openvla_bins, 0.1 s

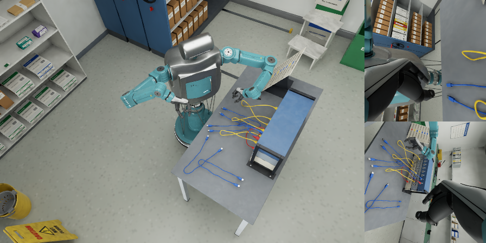R 20 -36 1528, 26 91 31, 95 -30 8, 14, tips 16 26 124, 15 68 125, 6 43 74. L 388 -165 1896, -39 57 72, 24 82 -52, 14, tips 15 -26 124, 15 -67 126, 7 -44 74. Base. Camera 2526, -9 -52 -85

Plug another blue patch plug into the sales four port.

128 128 128 128 128 128 38 128 128 128 128 128 128 128 128 128 123 130 134 130 136 140 38 128 128 128 128 128 128 128 128 128 128 128 128
